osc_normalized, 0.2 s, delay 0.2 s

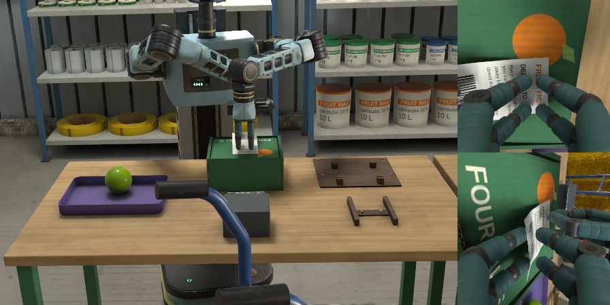R 427 50 137, 82 -17 -55, 53 -11 84, 6, tips 19 -12 130, 19 10 130, -19 10 130, -19 -11 131. L 510 33 129, 3 -1 -100, 98 -21 3, 3, tips 18 10 131, 19 -10 131, -19 -10 131, -19 10 131. Base. Camera 2231 -319 792, -92 16 -36, 18 98 -3

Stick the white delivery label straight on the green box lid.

[0.000, 0.000, 0.000, 0.000, 0.000, -0.028, 0.89, 0.000, 0.000, 0.000, 0.000, 0.000, 0.000, 0.000, 0.000, 0.000, 0.000, 0.000, 0.000, 0.003, 0.004, -0.026, 0.000, 0.000, 0.000, 0.94, 0.000, 0.000, 0.000, 0.000, 0.000, 0.000, 0.000, 0.000, 0.000, 0.000, 0.000, 0.000, 0.000, 0.000, 0.000]
